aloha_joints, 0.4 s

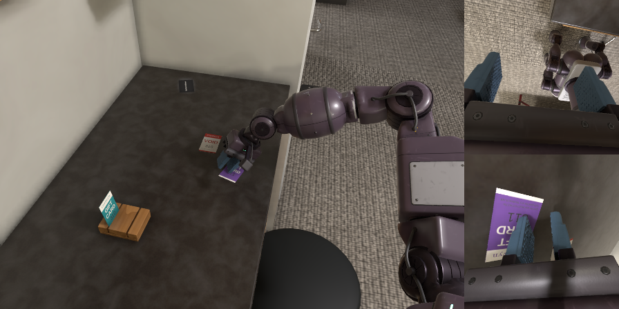R joints 54 119 -42 99 127 -35 -113, 681 -555 23, 54 17 -82, 78 26 57, 25. L joints 65 125 -24 131 -60 80 -140, 510 368 103, 0 0 -100, 0 -100 0, 94. Torso joints 105. Camera 528 200 770, 13 -72 -68, -98 -21 3
[1.134, 2.184, -0.412, 2.280, -1.044, 1.394, -2.450, 1.00, 0.937, 2.074, -0.736, 1.723, 2.223, -0.617, -1.966, 0.26, 0.105]

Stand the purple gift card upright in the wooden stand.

[1.136, 2.185, -0.408, 2.280, -1.042, 1.397, -2.448, 1.00, 0.875, 2.209, -0.811, 1.828, 2.217, -0.454, -1.761, 0.28, 0.104]
